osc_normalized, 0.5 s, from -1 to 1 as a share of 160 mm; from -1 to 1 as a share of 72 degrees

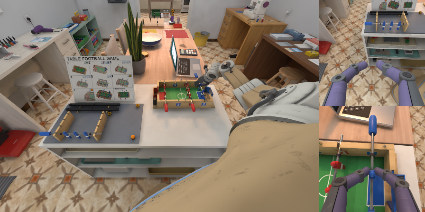R 433 -728 86, 43 -35 -83, -63 -78 0, 5, tips 0 -11 145, 0 11 146. L 407 381 209, 63 -44 -64, -57 -82 0, 17, tips 0 17 146, 0 -17 146. Base. Head -40 48. Camera 78 -51 647, 51 -43 -74, -64 -77 0

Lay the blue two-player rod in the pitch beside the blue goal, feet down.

[0.003, 0.008, -0.042, 0.000, 0.001, -0.014, 1.00, 0.000, 0.000, 0.000, 0.000, 0.000, 0.000, 0.000, 0.000, 0.000, 0.000, 0.000, 0.000, 0.72, 0.000, 0.000, 0.000, 0.000, 0.000, 0.000, 0.000, 0.000, 0.000, 0.000, 0.000]
